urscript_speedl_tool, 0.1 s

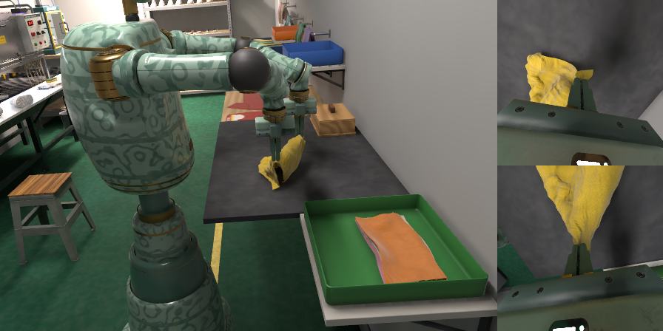R 49 476 1087, -1 100 -1, 100 1 1, 2. L 141 474 1268, -1 100 0, 100 1 1, 2. Base. Camera 583, -3 42 91, 100 7 0

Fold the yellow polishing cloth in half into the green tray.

speedl(in_tool([-0.033, 0.070, 0.083, 0.00, 0.00, 0.00]), a=5) # right
rq_move(255) # right
speedl(in_tool([-0.044, 0.073, 0.081, 0.00, 0.00, 0.00]), a=5) # left
rq_move(255) # left
set_base([0.000, 0.000, 0.00])
